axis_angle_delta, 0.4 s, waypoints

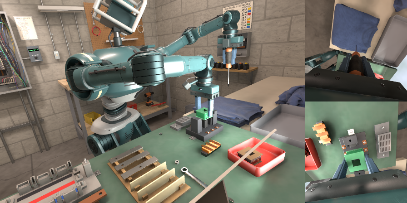R 405 80 98, 0 -1 -100, -95 32 0, 50. L 431 372 266, 0 0 -100, 97 -24 0, 33. Base. Camera 643 -582 401, -58 75 -33, 81 58 -10

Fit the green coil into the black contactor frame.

right position: 0.1 -0.2 -0.9; rotation: 0.88 -0.47 0.00 0.3; gripper: 4.0
left position: 0.0 -0.1 0.1; gripper: 0.0
base: 0.0 0.0 0.0
